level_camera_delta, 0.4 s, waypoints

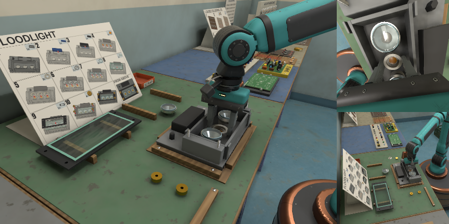R 156 339 559, 0 100 0, -86 0 52, 47. Camera 388, 2 47 88, 100 -4 0

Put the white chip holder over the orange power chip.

R500512500500500500490
